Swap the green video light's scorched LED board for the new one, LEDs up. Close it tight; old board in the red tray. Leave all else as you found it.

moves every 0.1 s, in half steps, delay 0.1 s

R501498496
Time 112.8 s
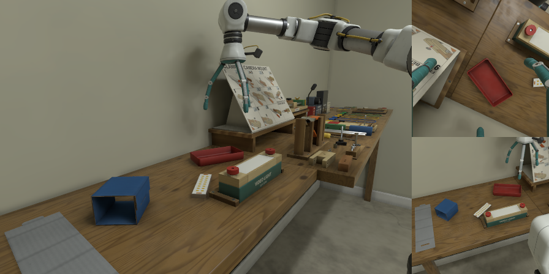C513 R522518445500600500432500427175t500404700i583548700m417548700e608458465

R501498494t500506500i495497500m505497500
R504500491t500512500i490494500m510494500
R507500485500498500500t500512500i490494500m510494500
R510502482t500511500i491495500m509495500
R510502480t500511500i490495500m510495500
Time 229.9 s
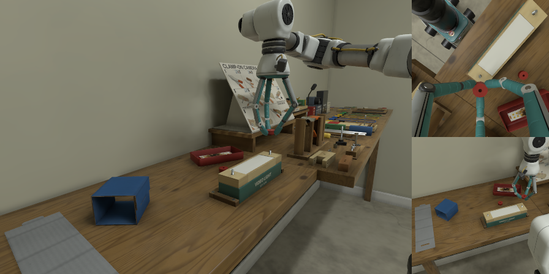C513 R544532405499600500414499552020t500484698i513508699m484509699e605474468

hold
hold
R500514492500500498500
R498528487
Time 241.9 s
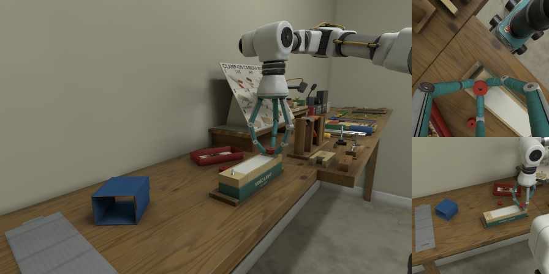C513 R544545404500600500451500413026t500481699i518509699m483509699e606464466

R500498498500386500500t500495500i503503500m497502500e506520509
R500498498500360500500t500494500m497502500
R500498498500352500500t500496500
R501498496500350500500t500499500e505522507
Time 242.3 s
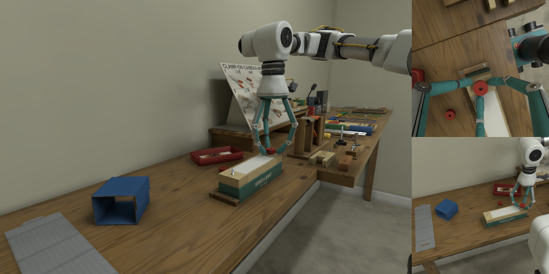C513 R544545404500600500511500401035t500475699i520512699m479512699e606466467

R501498496502350500500
R501498496502350500500
R498498498500350500500
R498498498500350500500e507522507
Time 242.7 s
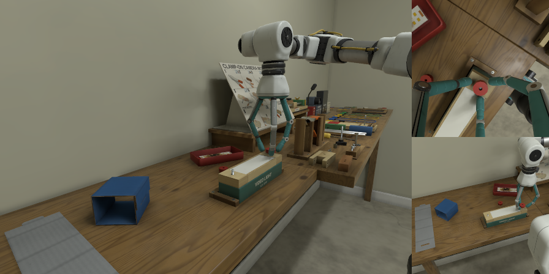C513 R544545404500600500583500444036t500475699i521512699m479512700e605470467

R500498498500350500500
R501498496500348500500
R501498496500348500500
R500500498500350500500e505522505
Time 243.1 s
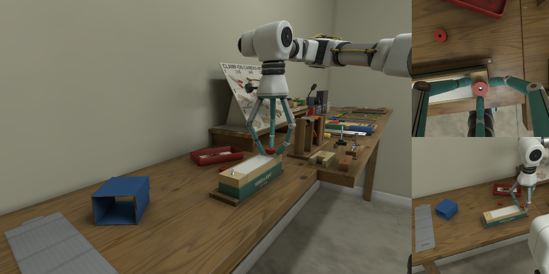C513 R544545404500600500596500528036t500475699i521512699m479512700e605474468

R500498498500350500500
R501498496500350500500
R501498496500348500500e504514503
R498498498500350500500
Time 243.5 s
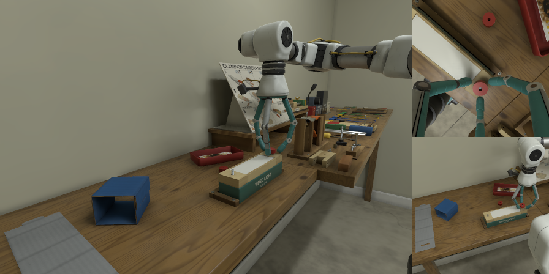C513 R544545404500600500540500592036t500475699i521512699m479512700e604477468

R500498498500350500500
R500498498500350500500
R500498498500348500500e504520503
R499498496500348500500
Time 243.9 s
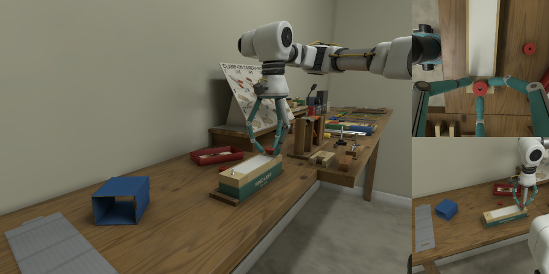C513 R544545405500600500456500590036t500475699i521512699m479512700e604480468

R501498496500350500500e502512500
R501498496500350500500
R500498498500350500500t500505500i497498500m505498500
R500498498500350500500
